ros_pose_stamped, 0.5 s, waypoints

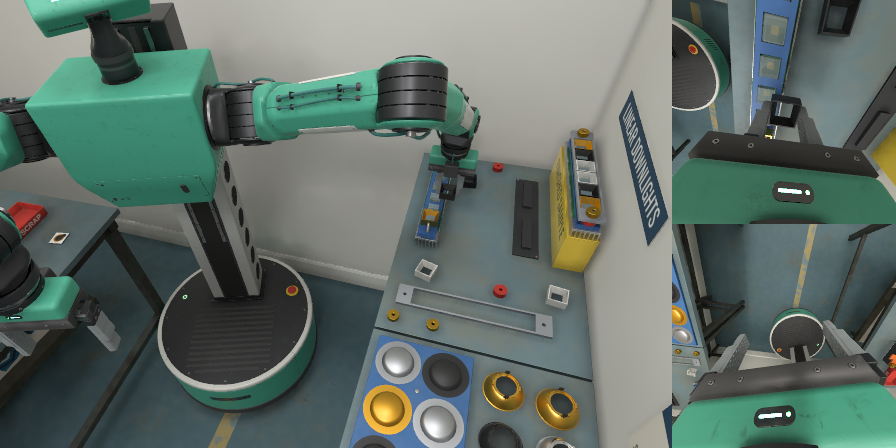R 577 39 1115, 0 0 -100, 0 -100 0, 110. L 51 704 872, 1 1 -100, 33 94 1, 39. Base. Camera 880 430 1633, -69 -2 -72, 3 100 -6
right_pose: {position: {x: 0.5769, y: 0.0388, z: 1.1146}, orientation: {x: 1.000, y: 0.000, z: -0.001, w: 0.001}}
right_gripper: {position: 0.1100}
left_pose: {position: {x: 0.0515, y: 0.7038, z: 0.8716}, orientation: {x: 0.168, y: 0.986, z: 0.004, w: 0.002}}
left_gripper: {position: 0.0390}
base: {forward: 0.0000, left: 0.0000, turn_left: 0.000}

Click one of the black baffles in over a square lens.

right_pose: {position: {x: 0.5768, y: 0.0390, z: 1.1146}, orientation: {x: 1.000, y: 0.000, z: -0.001, w: 0.001}}
left_pose: {position: {x: 0.0776, y: 0.6629, z: 0.8727}, orientation: {x: 0.172, y: 0.985, z: 0.001, w: 0.002}}
left_gripper: {position: 0.0309}
